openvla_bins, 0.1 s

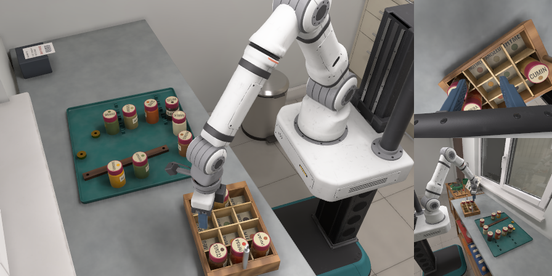R -1 193 1113, 0 70 71, 24 -69 68, 55. Base. Camera 1071, 0 -70 -71

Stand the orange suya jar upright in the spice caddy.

122 113 138 129 122 123 128 128 128 128
